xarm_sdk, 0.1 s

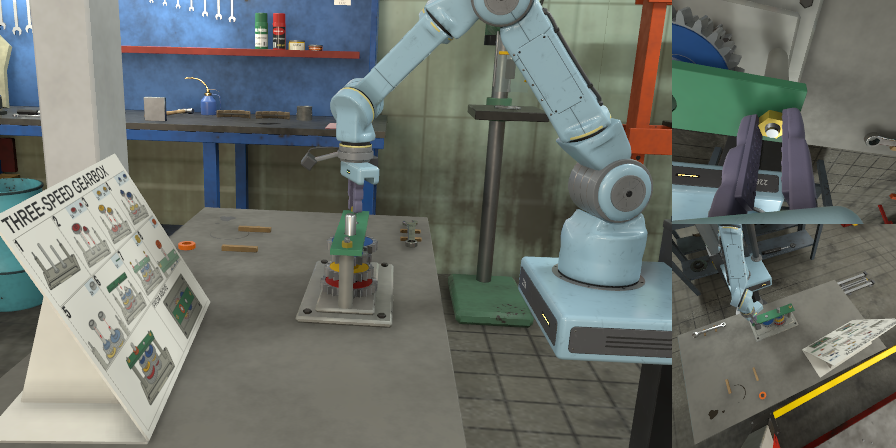R 533 -48 143, 0 0 -100, 38 -93 0, 16. Base. Camera 494 1226 448, 6 -96 -26, -100 -6 2
arm.set_servo_cartesian([533.3, -48.0, 143.1, -179.8, -0.1, 22.2])
arm.set_gripper_position(187)
base.move(0.0, 0.0, 0.0)

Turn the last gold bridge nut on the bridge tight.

arm.set_servo_cartesian([530.1, -49.5, 143.1, -179.6, 0.4, 7.2])
arm.set_gripper_position(319)
base.move(0.0, 0.2, 0.0)
